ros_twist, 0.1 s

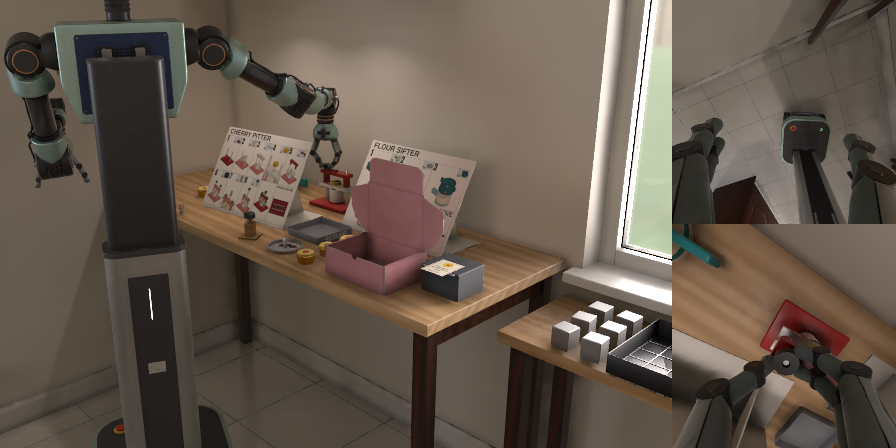R 414 -673 149, -1 1 -100, -51 -86 0, 18, tips 0 -17 145, 12 19 146, -12 16 146. L 472 211 159, 0 0 -100, 0 -100 0, 126, tips 0 75 145, 12 -74 147, -12 -74 147. Base. Camera -2021 75 796, 90 -29 -32, -31 -95 -1

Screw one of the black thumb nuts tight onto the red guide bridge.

right_twist: {linear: {x: 0.004, y: -0.005, z: -0.001}, angular: {x: -0.03, y: 0.03, z: -2.14}}
right_gripper: {position: 0.002}
right_thumb: {thumb_x: 0.000, thumb_y: 0.000, thumb_z: 0.000}
right_index: {index_x: 0.000, index_y: 0.000, index_z: 0.000}
right_middle: {middle_x: 0.000, middle_y: 0.000, middle_z: 0.000}
left_twist: {linear: {x: 0.000, y: 0.000, z: 0.000}, angular: {x: 0.00, y: 0.00, z: 0.00}}
left_gripper: {position: 0.126}
left_thumb: {thumb_x: 0.000, thumb_y: 0.000, thumb_z: 0.000}
left_index: {index_x: 0.000, index_y: 0.000, index_z: 0.000}
left_middle: {middle_x: 0.000, middle_y: 0.000, middle_z: 0.000}
cmd_vel: {linear: {x: 0.000, y: 0.000}, angular: {z: 0.00}}
